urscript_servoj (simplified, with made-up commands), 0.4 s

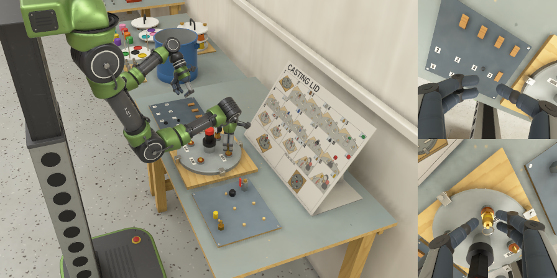R joints -12 13 87 30 -73 130, 570 -62 916, 0 0 -100, -49 -87 0, 30, tips 0 -24 146, 12 23 146, -12 23 146. L joints 21 5 106 42 -105 105, 487 302 972, 0 0 -100, 38 -92 0, 26, tips 0 22 129, 12 -21 131, -12 -21 131. Torso joints 734. Base. Camera -10 -1317 1987, 29 74 -60, 93 -36 1
right: servoj([-0.2110, 0.2208, 1.5245, 0.5256, -1.2786, 2.2603])
right: rq_move(195)
right: set_thumb([0.000, -0.024, 0.146])
right: set_index([0.012, 0.023, 0.146])
right: set_middle([-0.012, 0.023, 0.146])
left: servoj([0.3694, 0.0924, 1.8540, 0.7305, -1.8393, 1.8325])
left: rq_move(202)
left: set_thumb([0.000, 0.022, 0.129])
left: set_index([0.012, -0.021, 0.131])
left: set_middle([-0.012, -0.021, 0.131])
set_torso([0.734])
set_base([0.000, 0.000, 0.0000])

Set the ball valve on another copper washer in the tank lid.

right: servoj([-0.0839, 0.2331, 1.6767, 0.6100, -1.5480, 2.1386])
right: rq_move(168)
right: set_thumb([0.000, -0.031, 0.146])
right: set_index([0.012, 0.030, 0.146])
right: set_middle([-0.012, 0.030, 0.146])
left: servoj([0.3684, 0.0932, 1.8535, 0.7300, -1.8389, 1.8331])
left: set_index([0.012, -0.020, 0.131])
